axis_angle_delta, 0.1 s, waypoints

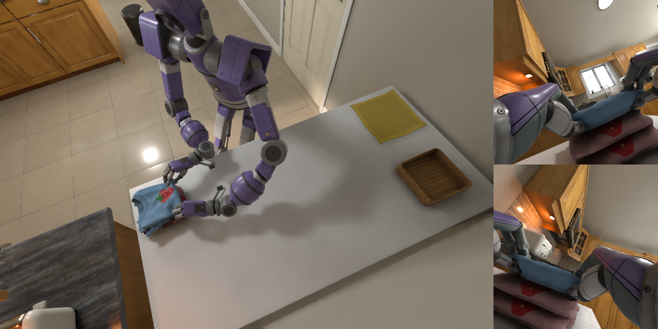R 483 37 876, 82 -14 -56, 49 -33 81, 2, tips 16 40 124, 21 58 127, 2 55 126, -13 48 121. L 557 144 877, 43 -71 -56, -49 33 -80, 4, tips 19 -36 125, 21 -56 127, 4 -53 126, -13 -47 122. Base. Camera 605 629 1833, -35 -32 -88, -55 83 -9

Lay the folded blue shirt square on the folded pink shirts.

right position: -0.4 0.2 -0.2; rotation: -0.07 -1.00 0.00 0.5; gripper: 0.0; thumb: 0.4 3.6 -2.0; index: -0.1 -2.6 -1.2; middle: 0.2 -1.3 -0.7; ring: 0.0 0.0 0.0
left position: -0.4 0.2 -0.2; rotation: 0.47 0.75 -0.45 0.1; gripper: 0.0; thumb: 0.1 -4.0 -2.1; index: -0.2 2.5 -1.2; middle: 0.1 1.2 -0.6; ring: 0.0 0.0 0.0
base: 0.0 0.0 0.0
